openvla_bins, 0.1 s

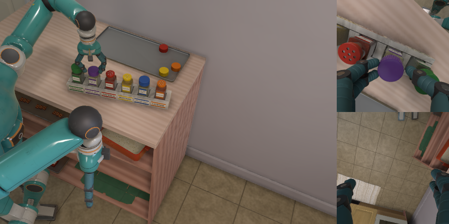R -197 174 882, -8 65 76, 5 -76 65, 126, tips 0 -75 146, 12 74 147, -12 74 147. L -317 -179 1369, -7 65 76, -98 8 -16, 45, tips 0 31 145, 12 -31 147, -12 -32 147. Base. Camera 1947, 8 -65 -76

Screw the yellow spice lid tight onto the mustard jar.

128 128 128 128 128 128 255 128 128 128 128 128 128 128 128 128 129 123 123 128 128 128 94 128 128 128 128 128 128 128 128 128 128 128 128
